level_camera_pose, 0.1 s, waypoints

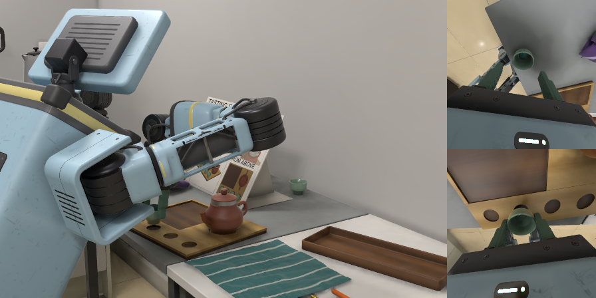R -176 522 1469, -11 99 -12, 71 0 -71, 52. L -362 488 1730, 1 98 -19, 100 -1 2, 74. Base. Camera 579, 0 24 97, 100 0 0
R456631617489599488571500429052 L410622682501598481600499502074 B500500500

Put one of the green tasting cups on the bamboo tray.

R456634617489599488571499430039 L410622682501598481600499503074
